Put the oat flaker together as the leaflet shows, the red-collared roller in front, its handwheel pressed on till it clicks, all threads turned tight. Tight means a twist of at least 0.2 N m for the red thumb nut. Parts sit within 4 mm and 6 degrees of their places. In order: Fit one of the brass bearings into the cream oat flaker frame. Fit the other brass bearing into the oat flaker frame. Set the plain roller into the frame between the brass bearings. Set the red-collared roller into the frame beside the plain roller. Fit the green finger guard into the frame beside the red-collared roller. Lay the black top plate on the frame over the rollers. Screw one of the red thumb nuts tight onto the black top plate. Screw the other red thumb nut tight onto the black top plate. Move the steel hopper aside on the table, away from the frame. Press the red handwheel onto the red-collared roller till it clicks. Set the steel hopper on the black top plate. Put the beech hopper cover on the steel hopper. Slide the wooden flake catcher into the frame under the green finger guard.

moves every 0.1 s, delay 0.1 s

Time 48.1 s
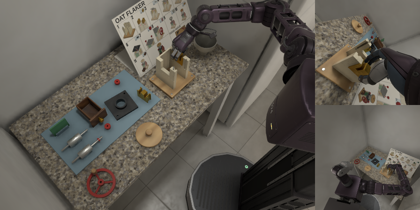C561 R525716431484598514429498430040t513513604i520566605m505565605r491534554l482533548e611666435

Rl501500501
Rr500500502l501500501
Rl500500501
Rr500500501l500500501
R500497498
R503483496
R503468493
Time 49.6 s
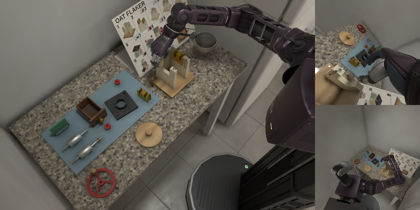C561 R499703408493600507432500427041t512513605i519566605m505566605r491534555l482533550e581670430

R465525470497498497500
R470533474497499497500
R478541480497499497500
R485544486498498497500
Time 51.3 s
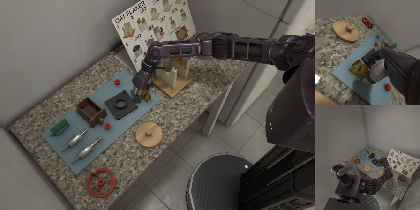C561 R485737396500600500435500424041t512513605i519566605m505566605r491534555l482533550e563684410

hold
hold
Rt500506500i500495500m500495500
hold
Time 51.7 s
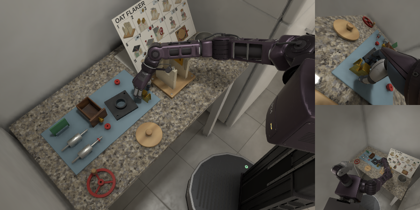C561 R485738396500600500435500424039t512514605i519565605m505565605r491534555l482533550e563684410

Ri500495500m500495500
Rt500506500i500495500m500495500
Ri500495500m500495500
Rt500506500i500495500m500495500
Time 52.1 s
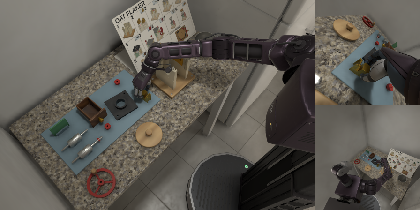C561 R485738396500600500435500424025t512521605i519558605m505558605r491534555l482533550e563684410

Rt500506499i500495500m500495500
Rt500501499i500495500m500497500
Rt501507498i500497499m500497499
Rt501515496i500495498m500495497r500500498l501500498
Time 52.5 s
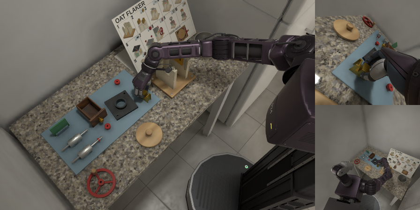C561 R485738396500600500435500424021t512522605i520555606m505556606r491534555l482533550e563684410

Rt502521493i499493497m500493496
Rt502520494r500500498
Ri499492498m499492497r500500498l500500498
Rt502518494r500500498
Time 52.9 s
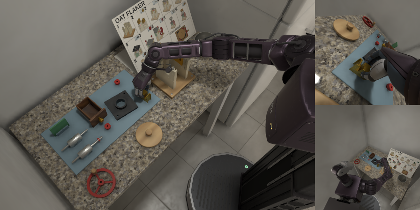C561 R485738396500600500435500424019t513525604i520556605m505556605r492534553l482533547e563684410

Rr500500498l500500498
R500498499
R500493499r500500498l500501498
R501486498
R501474499
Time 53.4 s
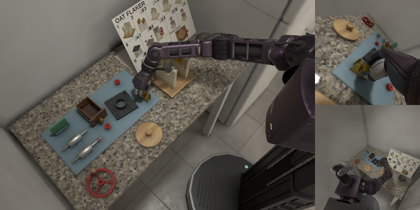C561 R485737396500600500435500424019t513525604i520556605m505556605r492534550l482534545e563683411

R501465499i499491497r500501498l500501498
R500470499
R501483498
R501493498
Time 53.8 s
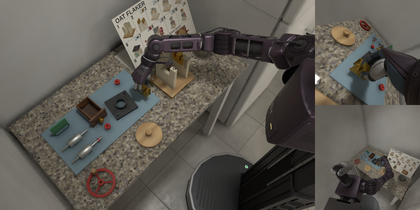C561 R485726396500600501435500424019t513525604i520556605m505556605r492535548l482535543e564680414

Rr500501499
hold
hold
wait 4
R511482508500501500500
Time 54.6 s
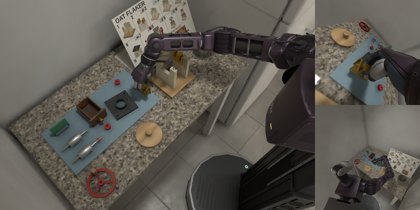C561 R485726396500600500435500424019t513525604i520556605m505556605r492536547l482535543e564680415

R520466517499502500500
R527457523499502500500e526480530
R529459523500502500500e526474530
R530460522500502499500e528472528
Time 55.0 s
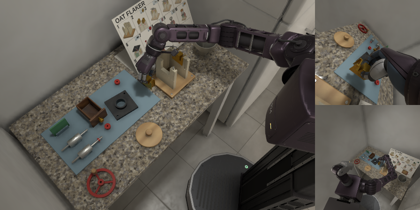C561 R493713403499600500433499426019t513525604i520556605m505556605r492536547l482535543e574673425

R530464522499502499500e530470526
R533470523499503499500e534474523
R535479524
R525491516
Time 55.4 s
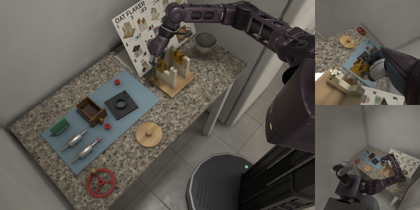C561 R506700413500600499430500428019t513525604i520556605m505556605r492536547l482535543e587663434

R511502506500501500500
hold
hold
R500499499
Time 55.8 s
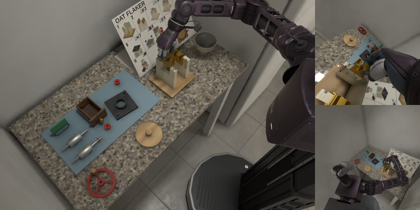C561 R510700416500600499429499429019t513525604i520556605m505556605r492536547l482535543e590662435

hold
hold
R501502499
R500505499501499499500
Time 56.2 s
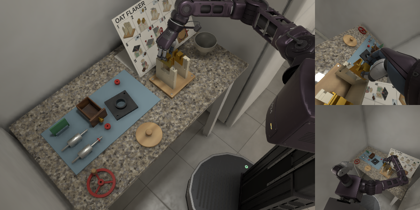C561 R510701416500600499429499429019t513525604i520556605m505556605r492536547l482535543e590662435

R500506499
R500504498
R501503498
R501502498
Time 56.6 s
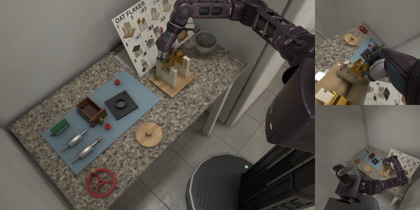C561 R510704416501600500430501429019t513525604i520556605m505556605r492536547l482535543e590664434

R501501499
hold
hold
Ri498490497
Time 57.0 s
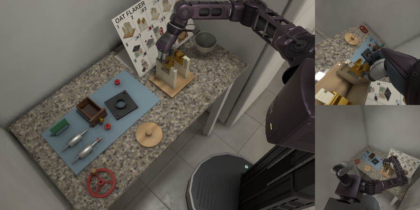C561 R510705416501600500430501429019t513525604i520556605m505556605r492536547l482535543e590664434

R501500499
R501508499
R501516498
R501521499
R500521499
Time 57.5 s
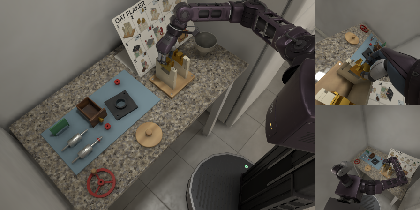C561 R510709416501600500430501429019t513525604i519556605m505556605r492536547l482535543e590666434

R501516499
R501509499
hold
hold
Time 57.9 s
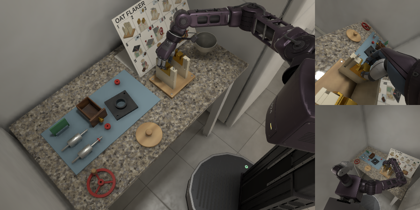C561 R510715416501600500430500429019t512525604i519556605m505556605r492536547l482535543e590668433

R501501499t501513496i499493498m500493498
Rt500504499i500497499m500498499
Rt500499500i500501500m500501500
Rt500497500i500503500m500503500
Rt500495500i500505500m500505500
Rt501489500i500510500m500510500r500500503l500499503
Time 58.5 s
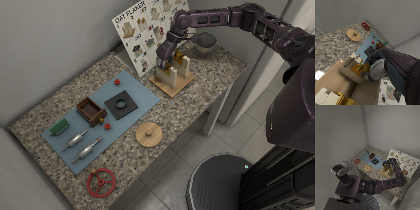C561 R510716416501600500430501429024t512522604i519559605m505559605r492536547l482535543e590668433

Rt501491500i501507500m500507500r500499503
Ri501503500m500503500r500499506l501498505
Rt500498500r500499504l500500503
Rr500500503l500500502
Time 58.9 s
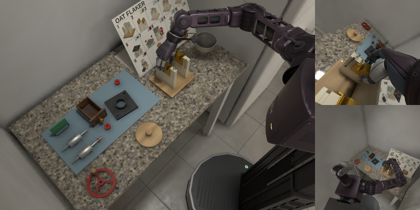C561 R510716416501600500430501429040t513513604i520566605m505566605r492535552l482533547e590668433

Rr500500502l500500501
Rl500500501
Rl500500501
Rr500499501
Rl501499501
R500497499l501499501
R500482498
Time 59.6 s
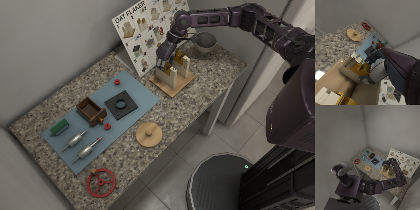C561 R510716416501600500430501429040t513513604i520565605m505565605r492534555l482533549e590668433

R500468499501501500500t500499500i500502500m500502500
R499468500501507500500
R498477502500514500500t500497500i500503500m500503500
R496485506499519500500
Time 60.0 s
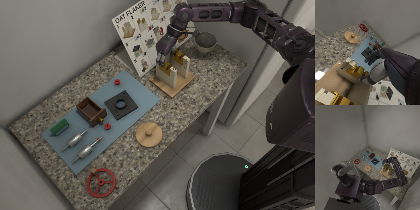C561 R510705416501600501426501433043t513512604i520567605m505567605r492534555l482533550e591664435

R493489509500520500500i500502500m500502500
R491493512500519500500
R490497513500519501500t500499500
R490500513500519501500
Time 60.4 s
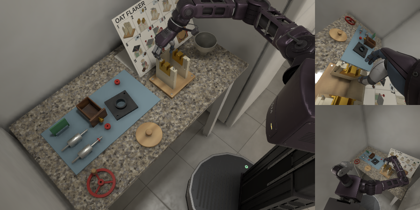C561 R507701421501600499410501456047t513510604i520569605m505569605r492534555l482533550e592662435

R491502512501518500500e498498500
R494501507501512500500e497498500
Re501497501
R500500499
